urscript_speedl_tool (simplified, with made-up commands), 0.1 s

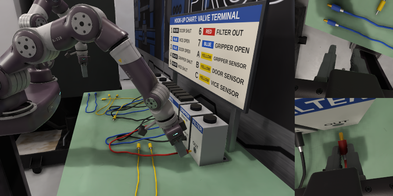R 111 399 547, 38 92 9, 22 0 -98, 15. L -407 284 1203, 0 100 1, 41 1 -91, 30. Base. Camera 448, 0 35 94, 100 1 0

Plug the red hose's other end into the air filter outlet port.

right: speedl(in_tool([0.000, 0.000, 0.000, 0.00, 0.00, 0.00]), a=5)
right: rq_move(254)
left: speedl(in_tool([-0.003, 0.001, -0.001, 0.00, 0.00, 0.00]), a=5)
left: rq_move(174)
set_base([0.000, 0.000, 0.00])
